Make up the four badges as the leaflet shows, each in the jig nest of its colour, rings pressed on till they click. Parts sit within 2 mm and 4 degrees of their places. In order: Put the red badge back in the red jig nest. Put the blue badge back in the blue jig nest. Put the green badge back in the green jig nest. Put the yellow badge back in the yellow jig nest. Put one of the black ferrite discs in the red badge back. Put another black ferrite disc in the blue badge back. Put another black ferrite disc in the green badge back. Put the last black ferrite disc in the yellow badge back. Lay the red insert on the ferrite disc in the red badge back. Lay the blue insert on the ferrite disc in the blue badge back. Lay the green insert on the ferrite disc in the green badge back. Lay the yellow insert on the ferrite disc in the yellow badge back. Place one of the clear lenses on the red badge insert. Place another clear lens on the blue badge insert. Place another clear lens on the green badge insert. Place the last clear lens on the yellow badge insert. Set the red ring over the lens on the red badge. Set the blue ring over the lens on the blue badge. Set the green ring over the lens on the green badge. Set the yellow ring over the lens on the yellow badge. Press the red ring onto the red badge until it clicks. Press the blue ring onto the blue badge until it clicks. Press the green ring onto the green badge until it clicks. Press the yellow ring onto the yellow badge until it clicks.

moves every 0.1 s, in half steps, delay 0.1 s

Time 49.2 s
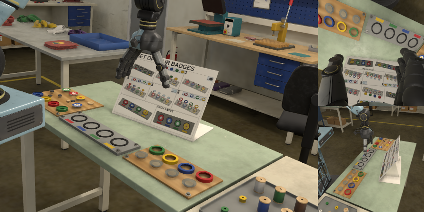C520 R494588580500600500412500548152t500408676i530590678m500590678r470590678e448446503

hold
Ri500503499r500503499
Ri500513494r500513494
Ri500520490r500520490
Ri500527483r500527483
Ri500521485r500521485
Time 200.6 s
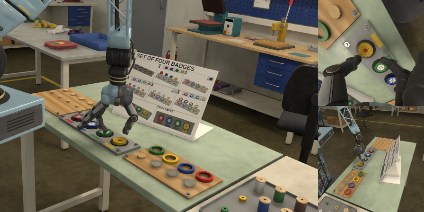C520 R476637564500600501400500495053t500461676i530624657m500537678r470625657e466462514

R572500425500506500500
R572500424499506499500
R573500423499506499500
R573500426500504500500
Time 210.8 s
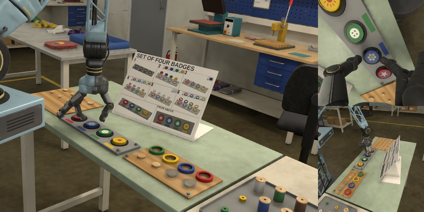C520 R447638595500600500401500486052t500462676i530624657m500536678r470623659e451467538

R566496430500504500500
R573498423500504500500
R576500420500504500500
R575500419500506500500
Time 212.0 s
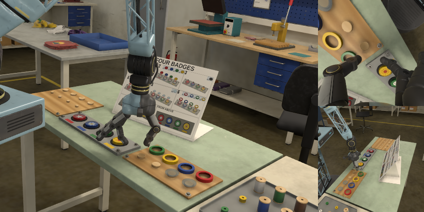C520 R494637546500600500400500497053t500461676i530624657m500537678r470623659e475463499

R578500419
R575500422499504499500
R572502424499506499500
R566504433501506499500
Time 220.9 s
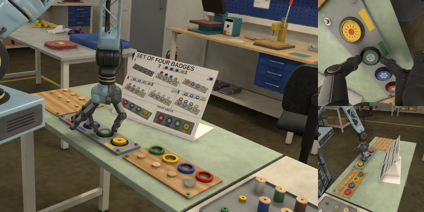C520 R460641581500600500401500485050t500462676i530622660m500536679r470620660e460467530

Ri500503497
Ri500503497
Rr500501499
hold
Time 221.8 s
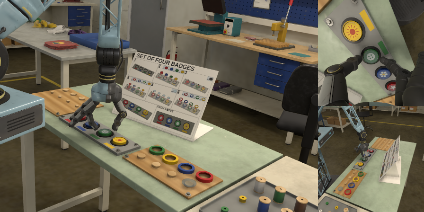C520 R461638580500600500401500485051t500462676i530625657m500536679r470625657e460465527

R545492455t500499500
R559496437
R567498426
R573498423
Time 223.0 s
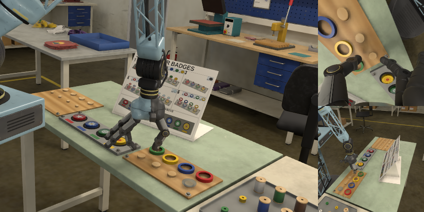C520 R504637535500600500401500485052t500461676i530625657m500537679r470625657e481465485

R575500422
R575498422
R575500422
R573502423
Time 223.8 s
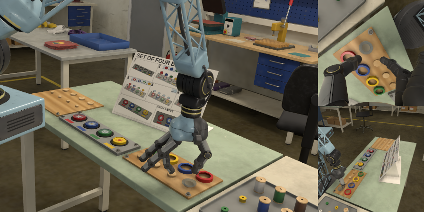C520 R534638503499600500401499485052t500461676i530625657m500537679r470625657e489472457

R513508485
R506506492
R503504497
hold
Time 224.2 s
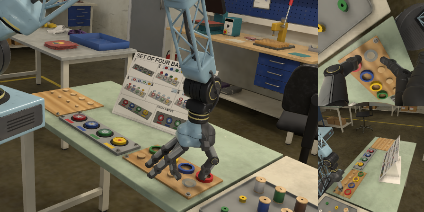C520 R536639500500600500401500485052t500461676i530625657m500537679r470625657e490474456

R500500500
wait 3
R500502500
R500506500
R500510500
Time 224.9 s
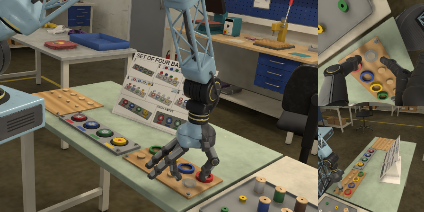C520 R537640500500600499401500485052t500461676i530625657m500537679r470625657e490474456

R500512500
R499512499
R499510499
R500508500
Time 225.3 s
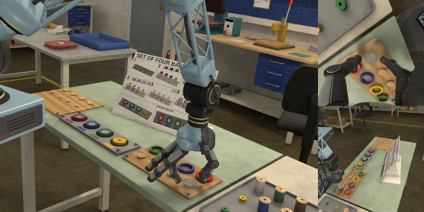C520 R536642500500600499401500485052t500461676i530625657m500537679r470625657e491475457

R500508500
R500506500
R500506500
R500506500
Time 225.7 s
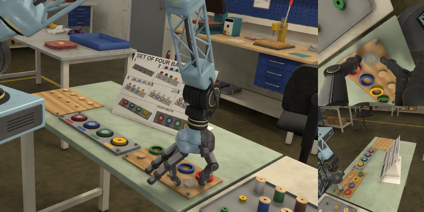C520 R537644500500600499401500485052t500461676i530625657m500537679r470625657e492476458

R500500500
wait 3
Rm500501500
hold
Rt500501500m500499500
Rt500505500m500495500
R497500500
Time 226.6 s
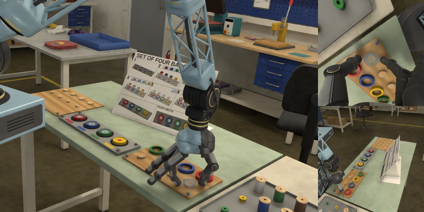C520 R537644500500600499401500485052t500461676i530625657m500537678r470625657e492476458

Rt500506500m500494500
R500500500t500506500m500494500
Rt500501500m500499500
Rt500502499i500497502m500496499r500497502
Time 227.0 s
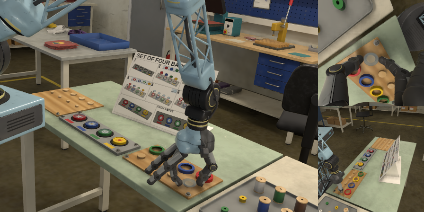C520 R536644500500600499401500485042t500467676i530625657m500532679r470625657e492476458

R500496500i500495505r500495505
R500488500t500503499i500494505m500495499r500494505
R500482500i500495504r500495504
R500478500
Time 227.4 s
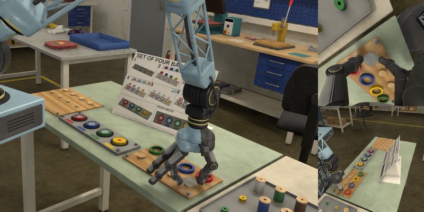C520 R536642500500600499401500485042t500466676i530618662m500531678r470618662e491475457

R500482500i500498502r500498502
hold
hold
Ri500499500r500499500
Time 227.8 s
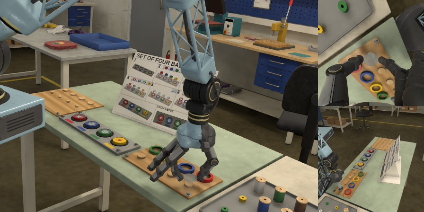C520 R536640500500600499401500485042t500466676i530617664m500531678r470617664e490474456

Ri500501499r500501499
R494494505i500500499r500500499
R487488512i500499500r500499500
R471486530
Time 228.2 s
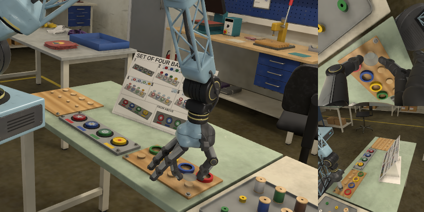C520 R535638501500600500401500485042t500466676i530615664m500531678r470616664e489472457

R455488548
R440492565
R430496574
R427500577
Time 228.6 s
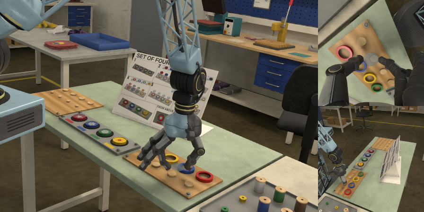C520 R523637515500600500401500485042t500466676i530615664m500531678r470615664e485468468

R428500578
R425500578501500501500
R425500578
R427498580
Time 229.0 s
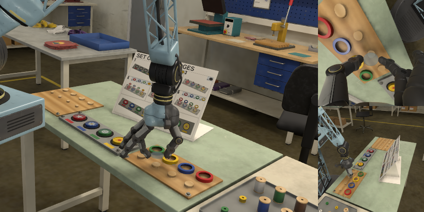C520 R507637532500600500401500486042t500466676i530615664m500531678r470615664e481465484

R427500580
R427500577
R427500577
R427500577
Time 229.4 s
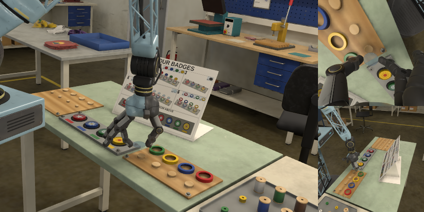C520 R493637547500600500401500486042t500466676i530615664m500531678r470615664e476463497

R430502574
R441506563
R456510547
R474514527
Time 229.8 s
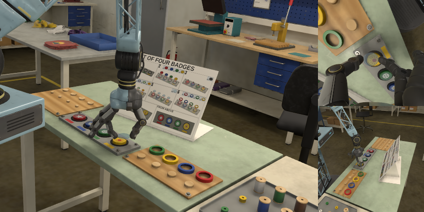C520 R478638563500600500401500486042t500466676i530615664m500531678r470615664e469464513

R487516512
R496514504
R500510500
hold
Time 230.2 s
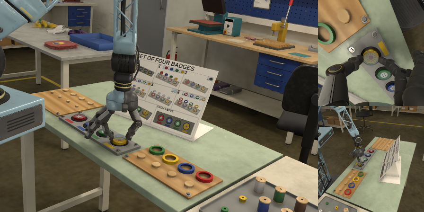C520 R476641564500600500401500486042t500466676i530615664m500531678r470615664e469466517

hold
hold
Rt500501500m500498500
Rt500499500m500501500
hold
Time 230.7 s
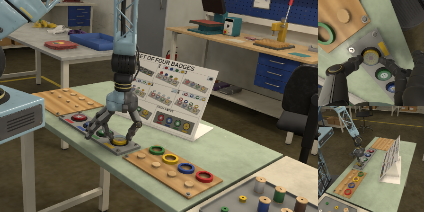C520 R476641564500600500401500485042t500466676i530615664m500532679r470615664e469466517

Rt500499500m500501500
Rt500499500m500501500
Rt500498500m500502500
Rt500497500m500503500
Ri500505497r500505497
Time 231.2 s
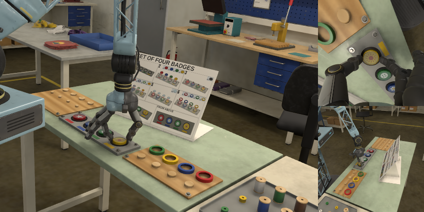C520 R476641564500600500401500485048t500463676i530615664m500535679r470615664e469466517

Ri500507495r500507495
Ri500507495r500507495
Ri500504496r500504496
Ri500503498
Ri500501499r500501499
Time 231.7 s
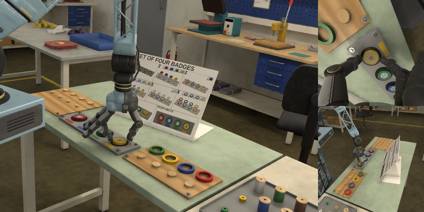C520 R476641564500600500401500485050t500462676i530624658m500536679r470624658e469466517

Ri500504496r500505496
Rr500505496
hold
Ri500504496
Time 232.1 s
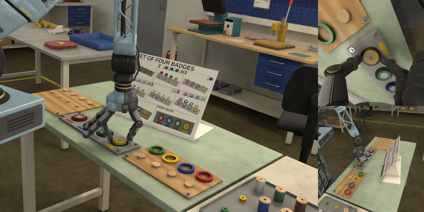C520 R476641564500600500401500485050t500462676i530622660m500536679r470624657e469466517

R500492500
R500482500
R509478492t500497500m500503500
R523484481t500493500m500507500r500502498
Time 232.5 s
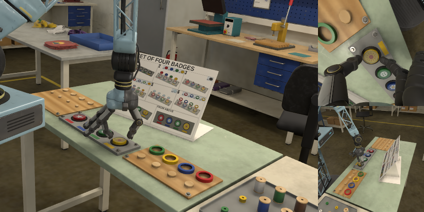C520 R477638564500600500401500485051t500462676i530622660m500536679r470623658e468464514

R544492462t500493500
R564494445
R577496436
R581500432
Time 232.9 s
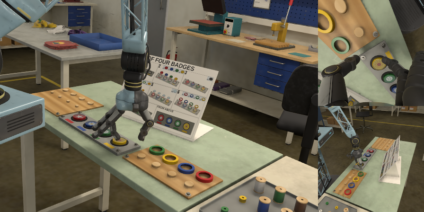C520 R490636553500600500401500485063t500456676i530622660m500542679r470623659e474464502

R586502431
R587500432
R588498434
R590500435
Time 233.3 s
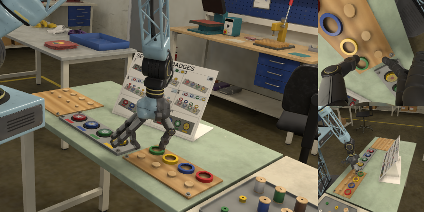C520 R507636540499600500401500485064t500455676i530622660m500542679r470623659e481466490

R593500438
R593500438
R592500441
R595500444
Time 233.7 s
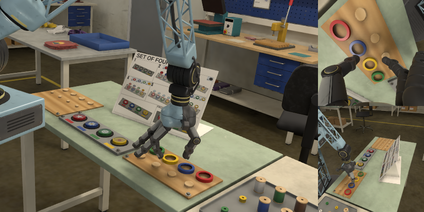C520 R529637524499600500401499485064t500455676i530622660m500542679r470623659e489472471

R591502451
R582506459
R563508468
R543508479
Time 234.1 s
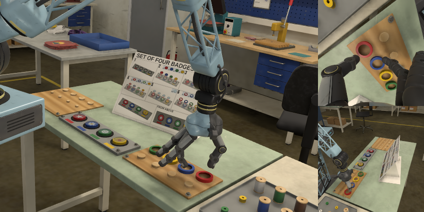C520 R547638515499600500401499485064t500455676i530622660m500542679r470623659e495479462

R523508489
R513508496
R504506499
R501504499
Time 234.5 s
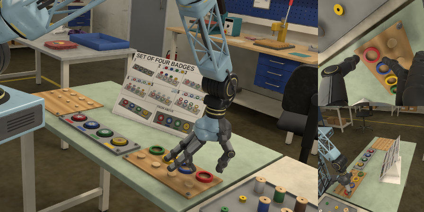C520 R550639514499600500401499485064t500455676i530622660m500542679r470623659e496482461

hold
hold
hold
R500502500
R499506499
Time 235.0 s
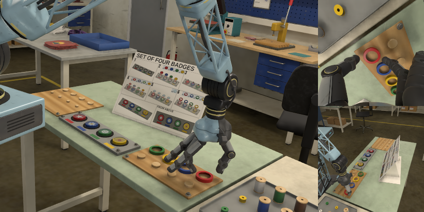C520 R551640513500600500401500485064t500455676i530622660m500542679r470623659e496482461

R497508500
R496508498
R499508499
R499508499
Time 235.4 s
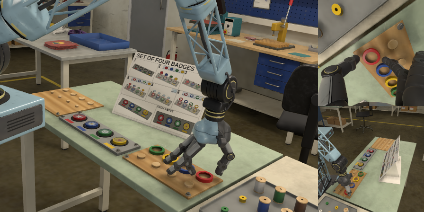C520 R550642513500600500401500485064t500455676i530622660m500542679r470623659e497483462

R500508500
R499508501
R500508500
R500506500
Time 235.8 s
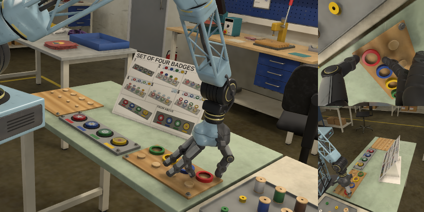C520 R550644513500600500401500485064t500455676i530622660m500542679r470623659e498484462

R500504500
R500504500
R500506500
R500500500m500501500
Rm500501500
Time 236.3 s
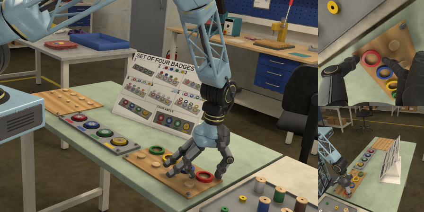C520 R550644513499600500401499485064t500455676i530622660m500543678r470623659e498484462

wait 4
Rt500504500i500503497m500496500r500502498
Rt500505500m500495500
Rt500505500m500495500
Rt500505500m500495500
Rt500505500m500495500
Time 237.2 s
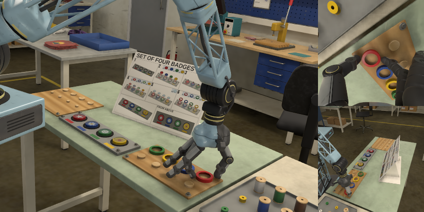C520 R550644513500600500401500485056t500460676i530621660m500539678r470622659e498484462

Rt500505500m500494500
Rt500502499i500503497m500496499r500502498
Rt500502499i500501499r500499500
R500496500i500499500m500496499r500498501
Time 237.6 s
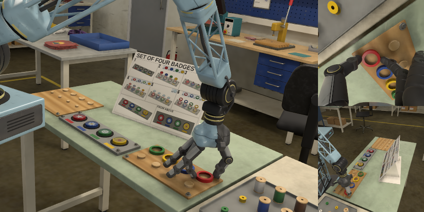C520 R550644513500600500401500485052t500462676i530621661m500537679r470622660e498484462

R500490500i500499500r500499501
R500482500
R500478500
R500480500i500504497r500501499
